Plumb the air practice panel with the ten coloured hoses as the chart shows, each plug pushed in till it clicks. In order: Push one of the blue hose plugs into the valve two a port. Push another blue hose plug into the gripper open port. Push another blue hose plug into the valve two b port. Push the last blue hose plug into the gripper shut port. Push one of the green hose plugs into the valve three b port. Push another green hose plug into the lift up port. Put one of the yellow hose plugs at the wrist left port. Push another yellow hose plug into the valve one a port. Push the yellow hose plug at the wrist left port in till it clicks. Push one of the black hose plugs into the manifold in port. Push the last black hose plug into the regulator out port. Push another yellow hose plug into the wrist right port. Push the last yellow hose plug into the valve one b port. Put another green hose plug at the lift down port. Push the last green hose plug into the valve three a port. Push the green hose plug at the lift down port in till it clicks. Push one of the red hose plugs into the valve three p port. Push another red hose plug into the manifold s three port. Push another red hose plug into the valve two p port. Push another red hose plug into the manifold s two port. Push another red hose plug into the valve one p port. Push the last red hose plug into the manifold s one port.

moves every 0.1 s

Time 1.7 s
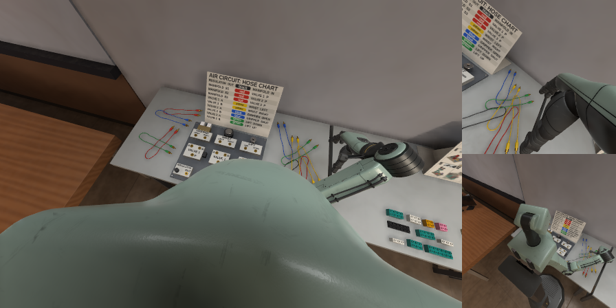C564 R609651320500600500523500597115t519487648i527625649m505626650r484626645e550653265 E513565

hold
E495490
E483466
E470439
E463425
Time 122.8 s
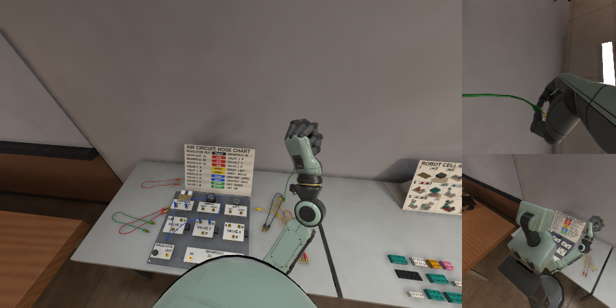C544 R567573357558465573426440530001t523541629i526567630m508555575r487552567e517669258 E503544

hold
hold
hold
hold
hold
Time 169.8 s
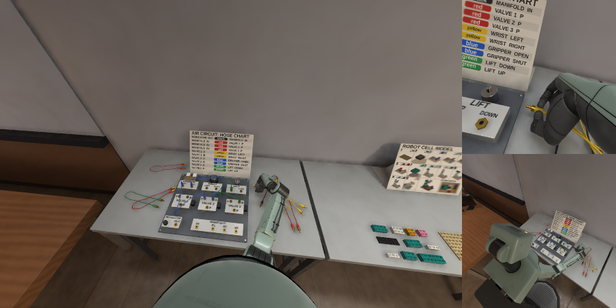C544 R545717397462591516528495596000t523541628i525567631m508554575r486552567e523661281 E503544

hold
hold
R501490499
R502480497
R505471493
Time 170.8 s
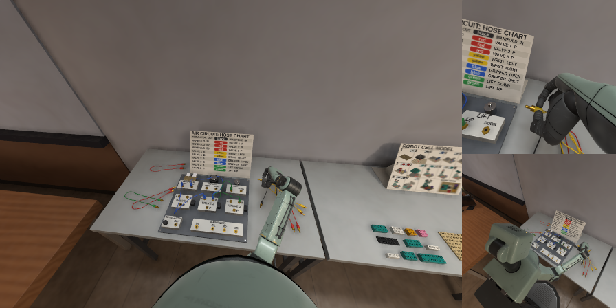C544 R551689389465591523530488595000t523541628i528567631m508554576r486552567e523664275 E503544

R514450480513504497500i501483489
R513450480516504496500t503520489i503481488
R513451479518505495500i504482489
R513451479520506495500
R513451479522507494500
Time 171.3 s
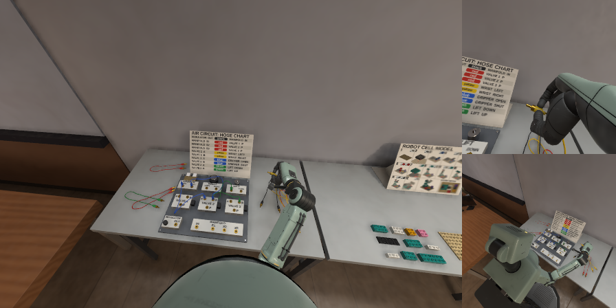C544 R559661379476582553537457583000t523542628i525567631m508554576r486552567e519668262 E503544

R513451479524507494500
R513452480524507494500
R513453480524508493500
R513453480524508493500
R513453480524508494500
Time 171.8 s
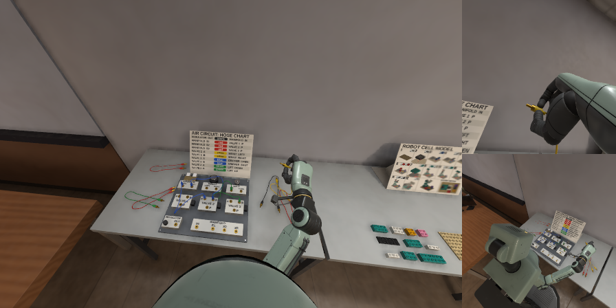C544 R566633368495553585538422550000t523542628i525567631m508554576r486552567e510671250 E503544

R513453481523507494500
R514454481522507494500
R514454481520507495500
R514454482518506496500
R512456483515505496500
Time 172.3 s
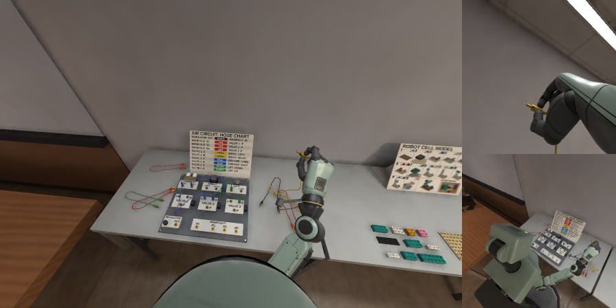C544 R574606358510517598533406513000t523542628i525567631m508554576r486552567e509671248 E503544

R511460485512504497500
R510465487508502498500
R509469488506502498500t502518490i504483490
R507474490t502514493i503487493m500500499r500500499
R505479492502501500500t501510495i502491495
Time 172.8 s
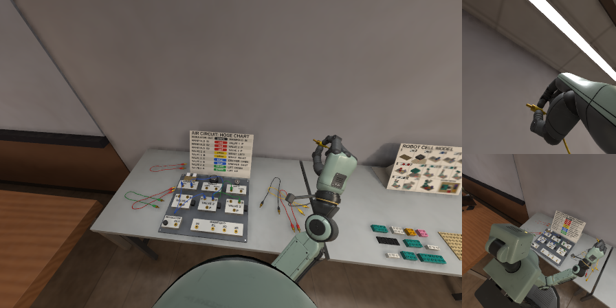C544 R580587351515502599529404498000t523542629i525567631m508554576r486552567e515670252 E503544

R504484494502500500500
R503489496
hold
R500499500
hold
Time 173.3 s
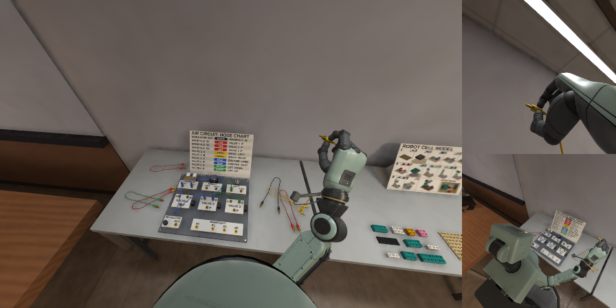C544 R581582349515501599529404496000t523542629i525567631m508554575r486552567e518669254 E503544

hold
hold
hold
hold
hold
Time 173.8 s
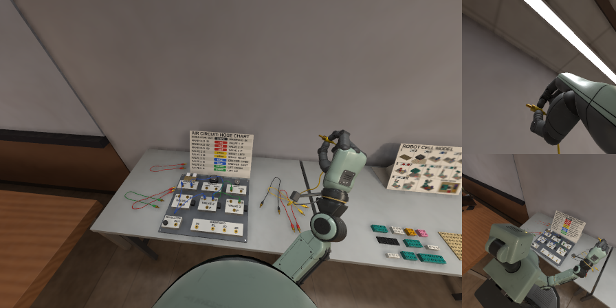C544 R581582349515501599529404496000t523542629i525567631m508554575r486552567e518669254 E503544

hold
hold
hold
hold
hold
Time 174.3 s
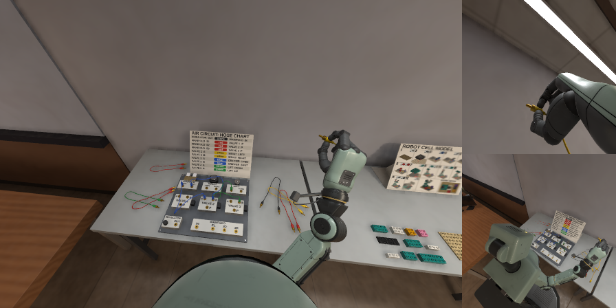C544 R581582349515501599529404496000t523542629i525567631m508554575r486552567e518669254 E503544

hold
hold
hold
hold
hold
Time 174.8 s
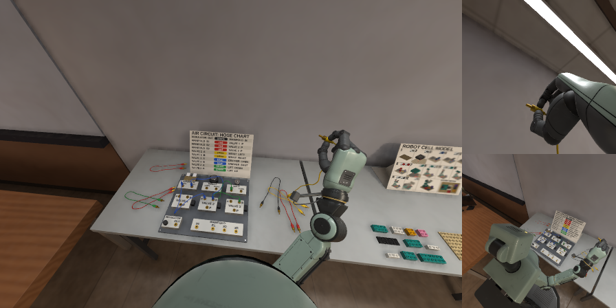C544 R581582349515501599529404496000t523542629i525567631m508554575r486552567e518669254 E503544

hold
hold
hold
hold
hold
